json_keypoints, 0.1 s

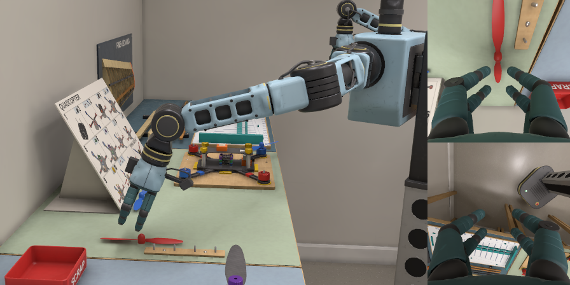R 326 -422 255, 0 0 -100, -70 71 0, 42, tips 19 -29 131, 19 29 131, -19 29 131, -19 -29 131. L 347 731 58, 30 17 -94, -50 87 0, 25, tips 18 21 132, 19 -20 131, -19 -21 131, -19 21 131. Base. Camera -367 1554 509, 51 -82 -26, -84 -54 2
{"right": {"points": [325.3, -421.7, 374.7, 347.3, -444.0, 254.8, 303.8, -399.9, 254.6], "thumb": [18.6, -29.2, 130.6], "index": [18.6, 29.0, 131.4], "middle": [-18.6, 29.0, 131.4], "ring": [-18.6, -29.0, 131.4]}, "left": {"points": [311.7, 710.6, 170.6, 336.2, 750.3, 57.7, 358.6, 711.2, 57.8], "thumb": [18.4, 20.8, 131.6], "index": [18.6, -20.5, 131.2], "middle": [-18.6, -20.9, 131.3], "ring": [-18.6, 20.6, 131.0]}, "base": [0.0, 0.0, 0.000]}

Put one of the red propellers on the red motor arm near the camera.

{"right": {"points": [325.4, -421.7, 374.7, 347.5, -443.8, 254.8, 304.0, -399.7, 254.6], "thumb": [18.6, -29.9, 131.2], "index": [18.6, 29.3, 131.4], "middle": [-18.6, 29.3, 131.4], "ring": [-18.6, -29.3, 131.4]}, "left": {"points": [312.6, 709.3, 169.5, 337.1, 749.0, 56.6, 359.3, 709.9, 56.7], "thumb": [18.4, 21.0, 131.6], "index": [18.6, -20.5, 131.1], "middle": [-18.6, -21.0, 131.3]}}
